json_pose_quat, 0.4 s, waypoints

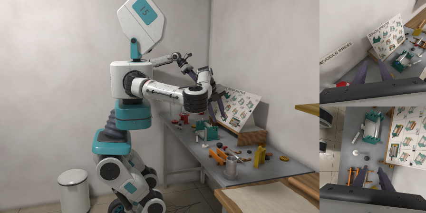R 475 -167 185, 39 17 -90, 91 9 41, 42. L 533 313 293, 60 -37 -71, -52 -85 0, 40. Base. Camera 0 -1262 536, 15 96 -24, 99 -15 -1
{"right": {"position": [0.475, -0.167, 0.185], "rotation": [0.092, 0.643, 0.734, 0.199], "gripper": 0.042}, "left": {"position": [0.533, 0.313, 0.293], "rotation": [0.106, 0.889, -0.252, 0.369], "gripper": 0.040}, "base": [0.000, 0.000, 0.000]}

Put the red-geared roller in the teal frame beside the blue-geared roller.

{"right": {"position": [0.503, -0.265, 0.059], "rotation": [0.105, 0.668, 0.728, 0.114]}, "left": {"position": [0.533, 0.314, 0.293]}}
